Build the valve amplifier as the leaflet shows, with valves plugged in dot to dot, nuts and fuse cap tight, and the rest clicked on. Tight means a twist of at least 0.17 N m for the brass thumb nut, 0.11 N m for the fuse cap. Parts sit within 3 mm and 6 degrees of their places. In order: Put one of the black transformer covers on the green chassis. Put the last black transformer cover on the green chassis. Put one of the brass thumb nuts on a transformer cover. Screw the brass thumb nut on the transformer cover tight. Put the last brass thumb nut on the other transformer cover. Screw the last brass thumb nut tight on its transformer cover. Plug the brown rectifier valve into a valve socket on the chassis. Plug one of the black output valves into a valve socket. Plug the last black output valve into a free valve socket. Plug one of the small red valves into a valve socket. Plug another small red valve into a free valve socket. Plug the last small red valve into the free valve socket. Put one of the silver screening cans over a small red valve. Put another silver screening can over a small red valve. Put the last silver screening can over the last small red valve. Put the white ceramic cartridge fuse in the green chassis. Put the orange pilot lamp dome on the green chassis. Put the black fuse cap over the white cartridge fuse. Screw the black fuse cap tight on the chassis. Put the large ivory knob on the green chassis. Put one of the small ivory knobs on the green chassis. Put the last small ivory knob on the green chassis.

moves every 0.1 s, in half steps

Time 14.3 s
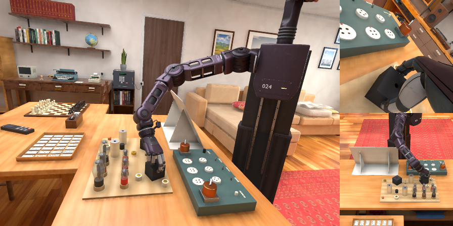C517 R495604406500600500561500421054t513508605i520574606m505574605r492534554l482533549e512520467

Rt501521497i499489499m500488498l500500498
R507494502t501521497i499489500m500487498r500500498l500500498
R507490502r500500498
R507476502r500500498l500500498
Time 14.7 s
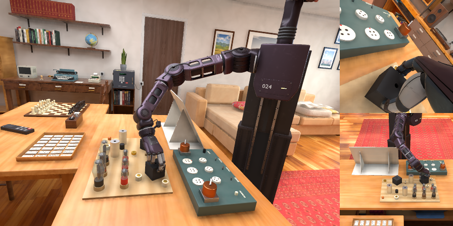C517 R495603406500600500561500421053t513508605i520573606m505573605r492534551l482533546e512519468

R510458499
R519440493501506501500r500500498l500501498
R533426480501512501500
R550426466500518500500
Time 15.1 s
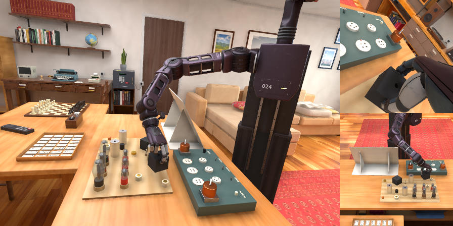C517 R499591403500600500557500418053t513508605i520573606m505573605r492534549l482534544e510512472

R568436452500520500500r499501498l500501499
R578450446501520499500
R585456442501520499500
R588460442501520499500
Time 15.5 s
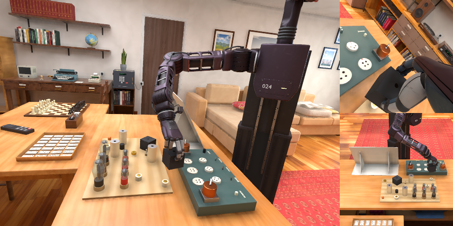C517 R511582393500600500547500411053t513508605i520573606m505573605r491535547l482535543e509506471

R588460442500522500500r500501499l500500499
R588462442500522500500
R589462443500520500500
R585470447501520499500e508482435
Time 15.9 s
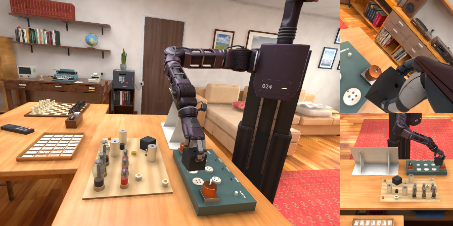C517 R528574381500600500534500406053t513508605i520573606m505573605r491535547l481535542e509501462

R576480453501518499500
R563494462500516500500
R547510474500512500500
R533520485
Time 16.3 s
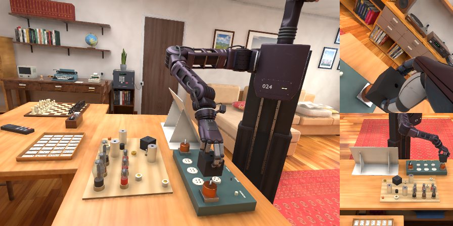C517 R539572372500600500523500403053t513508605i520573606m505573605r491536547l481535542e511501451

R523520492
R516516496
R511508500
hold
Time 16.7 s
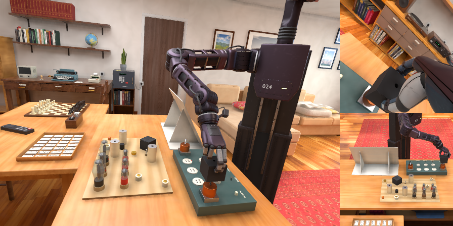C517 R541575370501600500522500403053t513508605i520573606m505573605r491536547l481535542e512503449

hold
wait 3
R507502504500502500500
hold
hold
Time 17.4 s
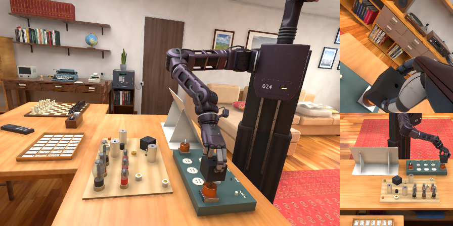C517 R541575370501600500521500402053t513508605i520573606m505573605r491536547l481535542e512503449

hold
R510514505
R511528506500498500500
R510544507
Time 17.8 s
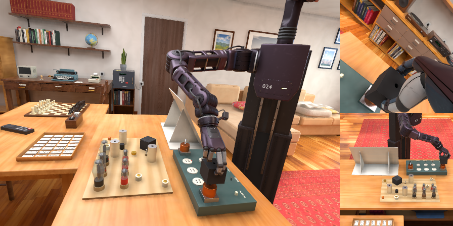C517 R542578371501600500522500402053t513508605i520573606m505573605r491536547l481535542e512505449

R508552506
R508558506
R510556505e509522483
R510540505e506512489
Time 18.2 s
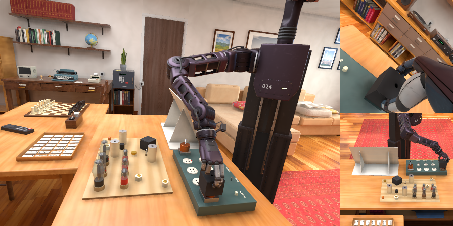C517 R542589371501600500522500403053t513508605i520573606m505573605r491536547l481535542e514511447

R507524504
R507518504
R507520504
R510514505
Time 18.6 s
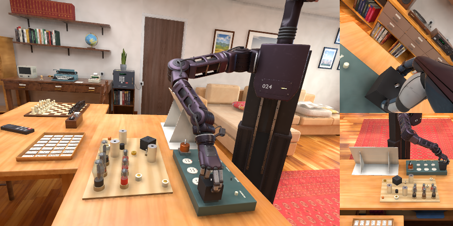C517 R542592371501600500522500403053t513508605i520573606m505573605r491536547l481535542e514514447

R510508505
hold
hold
R508506506
R508512506
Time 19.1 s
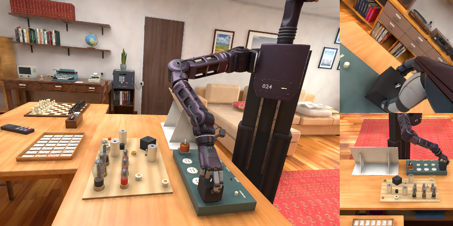C517 R542593371501600500522500403053t513508605i520573606m505573605r491536547l481535542e515515446

R508516506
R508514503
R510510505
hold
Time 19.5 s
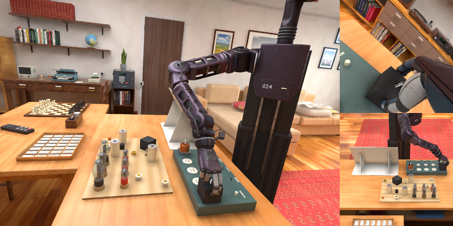C517 R542595371501600500522500402053t513507605i520573606m505572605r491536547l481535542e515516446

hold
Rt500517498i500492500m499491499
R508504506t500506500i500497500m500497500
Rt500499500i500501500m500501500
Rt500497500i500503500m500503500
Rt500495500i500505500m500505500
Rt500488500i500512500m500511500r500500501l500499503
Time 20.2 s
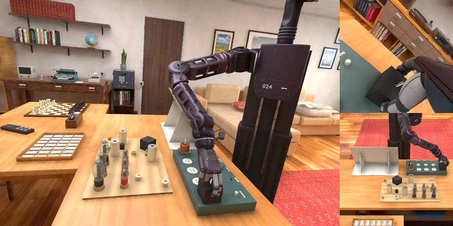C517 R542596371501600500522500402063t513502605i520578606m505577606r491536547l481535543e515516446

Rt500491500i500508500m500508500r500499505
Ri500502500m500504500r500499504l501498505
Ri500498500r500499506l501500502
R508496503i500501499l500500501
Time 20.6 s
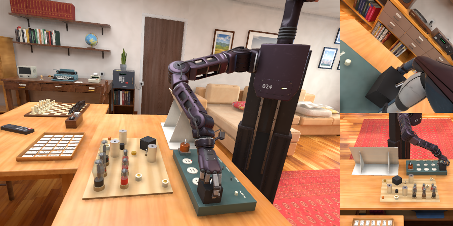C517 R542596371501600500522500402075t513495605i520580607m505584606r492534553l482533547e515516446

R508490503r500500504l500500501
R508472506i500504498r500500502
R508448506l500500501
R507446504l500500501
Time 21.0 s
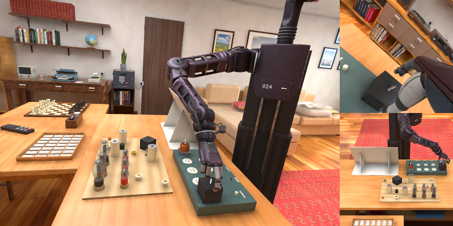C517 R541589371501600500522499402074t513495605i519580607m505584606r492534555l482533548e514512447

R510470505l500500501
hold
Rl501500501
hold
hold
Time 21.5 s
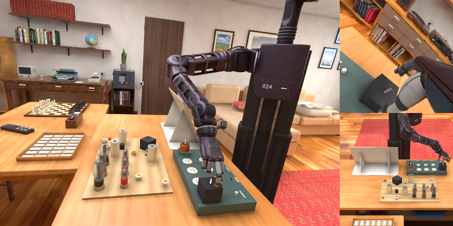C517 R542585371501600500522500402075t513495605i519581607m505584606r492534556l482533549e513510448

R508494503e500482494
R508486503e502474493
R508482503e500470494
R508490506
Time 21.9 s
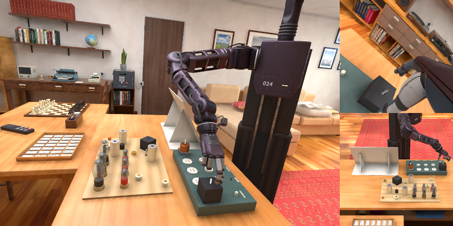C517 R542582371501600500522500403075t513495605i519581607m505584606r492534556l482533549e513506447

hold
hold
hold
B502499499
B507498497
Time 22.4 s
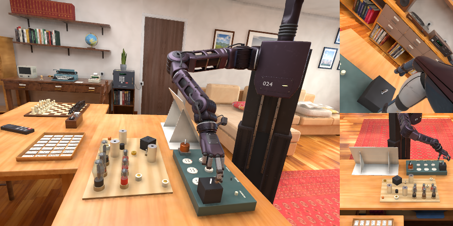C517 R541582371501600500522500402075t513495605i519581607m505584606r492534556l482533549e513506447

B510497496
B508498497
hold
R511500506
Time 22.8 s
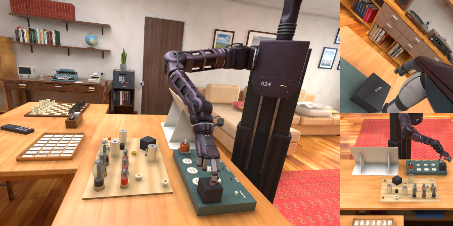C517 R538583369501600500521500402075t513495605i519581607m505584606r492534556l482533549e511506446

hold
hold
hold
hold
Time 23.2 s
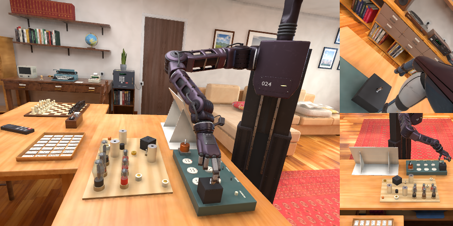C517 R539582369501600500521500402075t513495605i519581607m505584606r492534556l482533549e511506446

hold
hold
R496504525500504500500
R482506545500508500500
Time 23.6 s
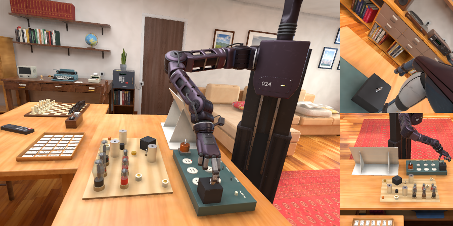C517 R538582370501600500520500402075t513495605i519581607m505584606r492534556l482533549e510506447

R473508556500520500500
R473508556500532500500
R474508554501540501500
R474506552501540501500
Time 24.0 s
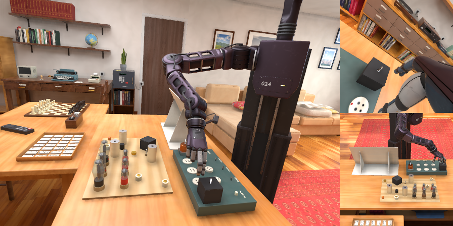C517 R531583381501600499501499400075t513495605i519581607m505584606r492534556l482533549e508509460

R474506552501540501500
R473508553500542500500
R473508553500542500500
R473508553501540501500
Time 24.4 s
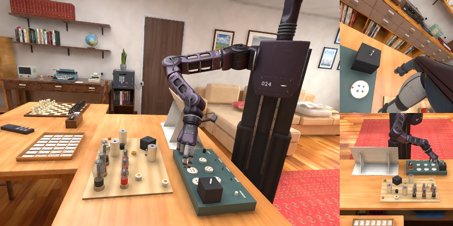C517 R525584391501600499472499404075t513495605i519581607m505584606r492534556l482533549e508511471

R474508552501538501500
R474508552501540501500
R474508552501540501500
R472506552500540500500
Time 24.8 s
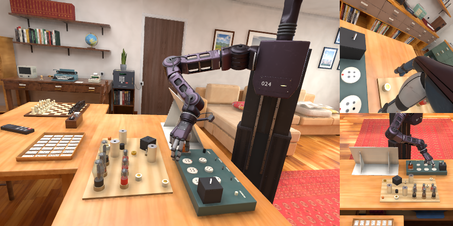C517 R519585400500600499450499413075t513495605i519581607m505584606r492534556l482533549e509511478

R472506552500540500500
R474506552501540501500
R473506553501540501500
R472508552501540501500
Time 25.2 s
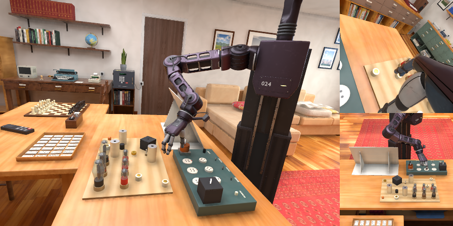C517 R512586411500600499426499433075t513495605i519581607m505584606r492534556l482533549e509510484

R473508553500540500500
R474506552500540500500
R473506553501542501500
R473506550503542500500
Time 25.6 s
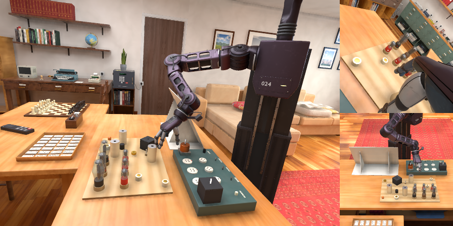C517 R505587422500600499410499457075t513495605i519581607m505584606r492534556l482533549e510508488

R473506550503540500500
R472506552500540500500
R472506554500540500500
R473506553501540501500
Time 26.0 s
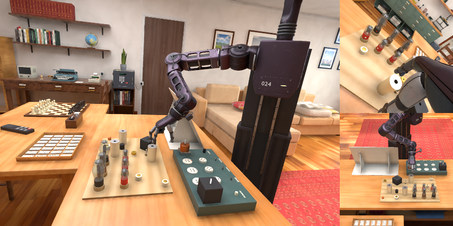C517 R499588432500600500401500484075t513495605i519581607m505584606r492534556l482533549e511507492

R473506550501540501500
R473506550501540501500
R472506552500540500500
R473506553500540500500
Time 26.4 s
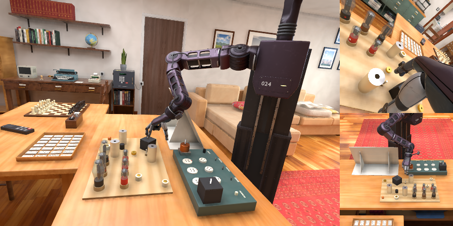C517 R493589442500600500401500512075t513495605i519581607m505584606r492534556l482533549e511505494

R472506552500540500500
R473508550503542500500
R473510550503540500500
R473512550500540500500
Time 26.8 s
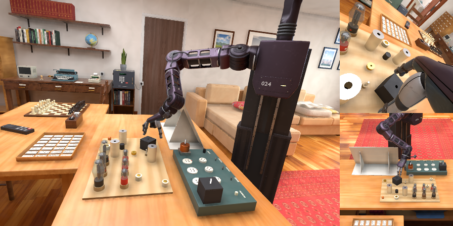C517 R486591452500600501408500539075t513495605i519581607m505584606r492534556l482533549e512504496

R477514546500534500500
R480514540500528500500
R486512529501516501500
R491510522
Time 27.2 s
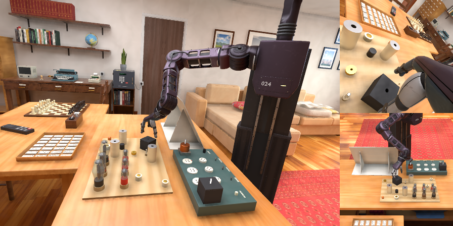C517 R481594460500600500418500557075t513495605i519581607m505584606r492534556l482533549e512503497

hold
hold
hold
hold
R504502502
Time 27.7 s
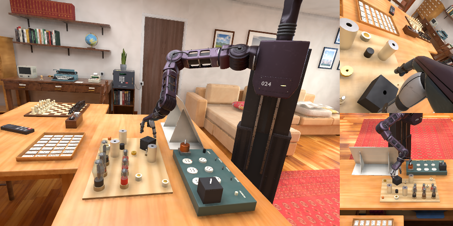C517 R480594461500600501418499557075t513495605i519581607m505584606r492534556l482533549e512503497

R506510500
R510526499499500499500
R510538499
R507542502
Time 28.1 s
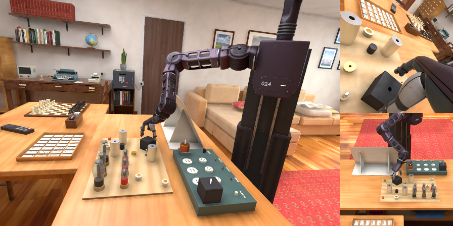C517 R481598461500600500418500557075t513495605i519581607m505584606r492534556l482533549e512506495

R506536500t500505500i501502499m500496500
R506524500i501502499
R504512502i500502499m500496500
Rt500504500i500503499m500496500
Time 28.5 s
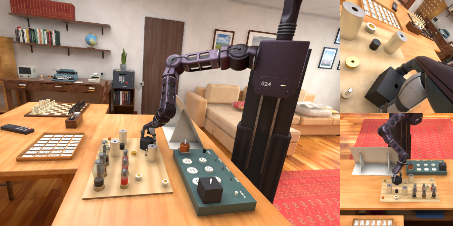C517 R481604461500600500418500557067t513500605i520579607m505579606r492534556l482533549e512509493

R504502502t500504500i500503498m500496500
Rt500504500i500507498m500495500
Rt500504500i500508498m500495500
Rt500504500m500495500
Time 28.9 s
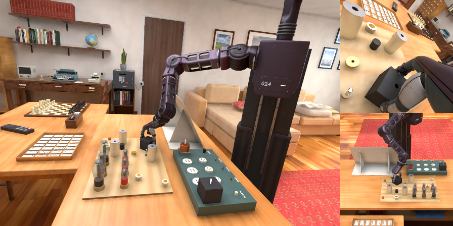C517 R481604461500600500418500557062t513505605i519584606m505574606r492534556l482533549e512509493

Rt500504500m500495500
Rt500503500i501500500m500498499
Rt500511500i500495502m500495499r500500498l500500499
Rt501520498i500490502m500491498l500500498
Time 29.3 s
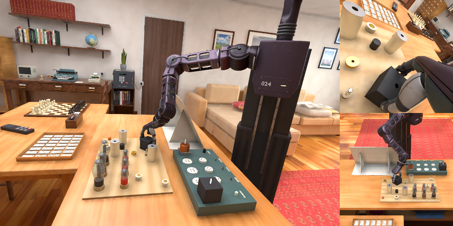C517 R481604461501600500418500557059t513507605i520583606m505573605r492534555l482533549e512509493

Rt501521498i499491502m500489498r500500497
Rt500514499i500497501m500491499
Rt500504500i500502500m500497500r500500501l500500501
Rt500498500i500505499m500501500
Rt500496500i500505499m500503500
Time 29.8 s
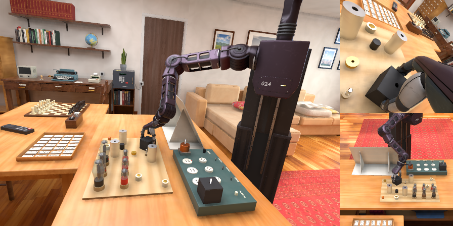C517 R481604461501600500418500557060t513506605i519582607m505575605r492534554l482533549e512509493

hold
Ri501500500
Rt500503500i500499499m500495500r500500501l500500501
Ri500499499
Ri500501499m500495500
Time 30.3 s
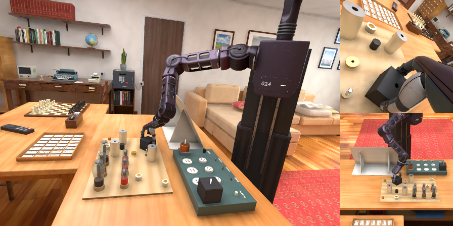C517 R481604461500600500418500557059t513506605i520580607m505574605r492534555l482533549e512509493

Rt499498500m500501500
Rt500506500i500504499m500497500
Rt500515499i500501500m500493499r500500498l501500498
Rt501522497i500495501m500489498
Rt500519498m500488498r500500497
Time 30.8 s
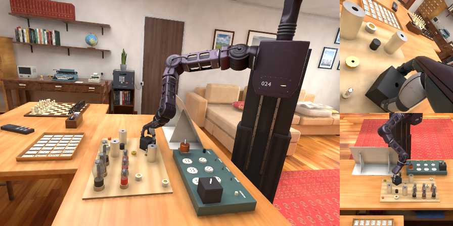C517 R481604461500600500418500557055t514509605i520580607m505574605r492534554l482533548e512509493

Rt500519497i500493500m500485497l500500498
Rr500500498
Ri500496500m500485497r500500498l500500498
Rt500520497i500499500r500500498
hold
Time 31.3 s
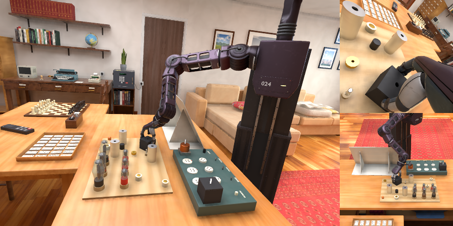C517 R481604461501600500418500557054t514509605i520576607m505574605r492534551l482533546e512509493

Rr500500498l500501498
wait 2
R504494502t499519497r500501499l500501499
R504488502
R504478502
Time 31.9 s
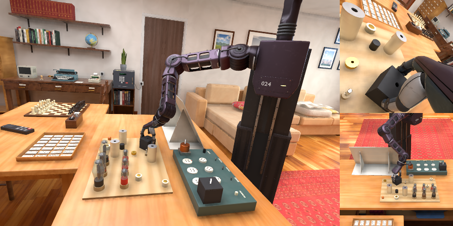C517 R481603461500600500418500557054t513509605i520577607m505574605r492534548l482535543e512509493

R506468500500496500500
R502458493500484500500m500484497r500501499
R498454483500470500500
R496452479500460500500
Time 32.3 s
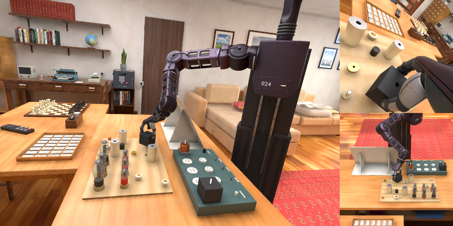C517 R481595459501600500412501548054t513509605i520577607m505574605r492535547l482535543e512504497

R498452477500458500500
R499454476500458500500
R499456476500460500500
R502458476500460500500
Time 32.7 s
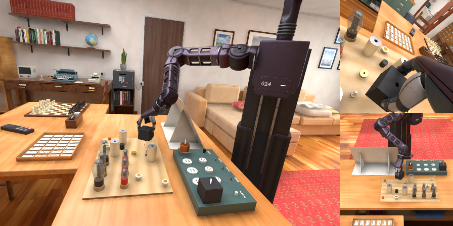C517 R479587455501600500403501524054t513509605i520577607m505574605r492535547l482535543e514498502

R503460477500460500500
R505464476499458501500
R506468475499458501500
R509470475500460500500
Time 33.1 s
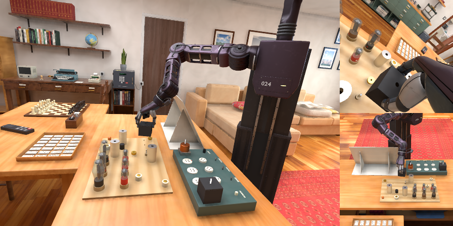C517 R479579449500600500400500492054t513509605i520577607m505574605r492535547l482535543e516493506

R511474476500460500500
R512478478500460500500
R513482479500460500500
R515488478500460500500
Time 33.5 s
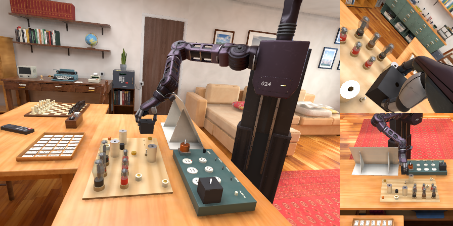C517 R481574444500600501406500465054t513509605i520577607m505574605r492535547l482535543e517490508

R516492476500460500500
R516496479500460500500
R519498479500458500500
R522502482500458500500
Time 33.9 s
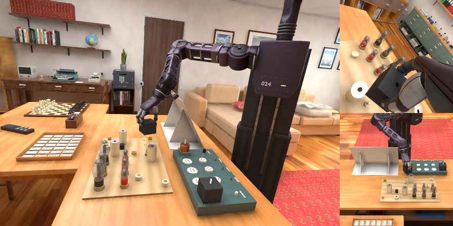C517 R483572439500600501420501439054t513509605i520577607m505574605r492535547l482535543e518489508

R525502482499460499500
R526502481500460500500
R527502482500460500500
R530504482501460499500
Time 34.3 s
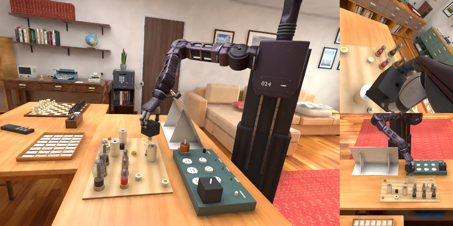C517 R487572435500600501441501419054t513509605i520577607m505574605r492535547l482535543e517489508

R532504484499460499500
R532502484500458500500e490518487
R533502485500458500500
R534500484499458501500
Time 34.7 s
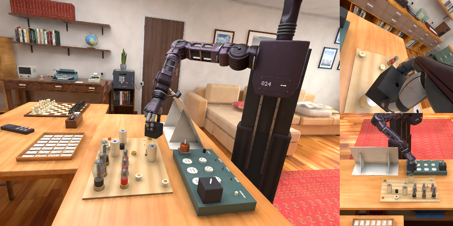C517 R491572432501600501466501406054t513509605i520577607m505574605r492535547l482535543e517489507

R536502485499460501500
R536502485500460500500t498519497r499501499
R536502488500460500500
R534500490501458501500
